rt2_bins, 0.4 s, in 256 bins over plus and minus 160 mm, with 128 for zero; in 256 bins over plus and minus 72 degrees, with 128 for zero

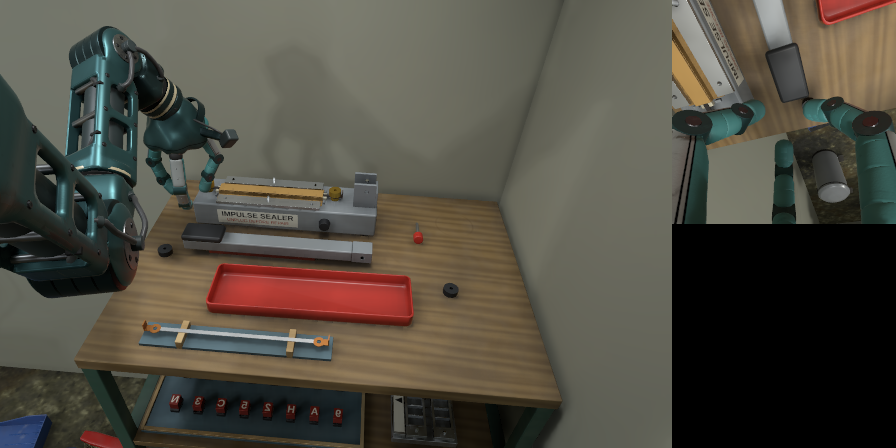R 546 22 123, 2 2 -100, -63 78 0, 40, tips 0 -28 153, 24 14 153, -24 14 152. Base. Camera -88 -204 574, 78 -3 -63, 0 -100 4

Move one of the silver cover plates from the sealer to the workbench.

0 137 106 130 129 127 100 186 128 128 128 128 128 128 128 128 128 128 128 128
